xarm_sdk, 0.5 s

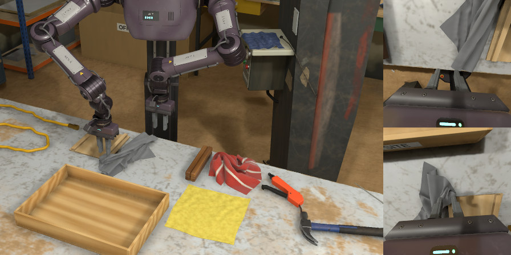R 425 -203 63, 0 0 -100, -38 -92 0, 22. L 262 5 78, 0 0 -100, -39 -92 0, 34. Base. Camera 1946 68 1114, -85 3 -53, 2 100 3
right.set_servo_cartesian([425.0, -203.3, 63.2, -179.8, -0.2, -22.6])
right.set_gripper_position(167)
left.set_servo_cartesian([261.7, 5.3, 78.0, -179.9, 0.0, -22.7])
left.set_gripper_position(260)
base.move(0.0, 0.0, 0.0)

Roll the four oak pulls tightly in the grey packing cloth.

right.set_servo_cartesian([431.4, -202.1, 66.0, -179.8, -0.1, -27.3])
left.set_servo_cartesian([281.6, -3.1, 77.1, -180.0, 0.1, -22.7])
base.move(0.0, 0.1, 0.0)
